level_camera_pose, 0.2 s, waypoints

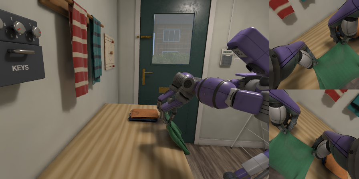R 193 319 825, 7 100 -5, -100 7 -6, 0, tips 13 42 122, 22 56 125, 5 59 126, -12 52 122. L 185 319 696, 8 99 9, 98 -6 -21, 0, tips 17 -42 123, 16 -57 126, 4 -55 124, -13 -50 122. Base. Camera 449, 0 21 98, 100 -2 0
R548580456507600495400507494000t500500500i500500500m500500500r500500500 L546580424508599509598494479000t500500500i500500500m500500500r500500500 B500500500

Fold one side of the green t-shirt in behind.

Rt506523489i498485493m500491495r500502500 L546580424509599509598493479000t501476489i504520492m500507497
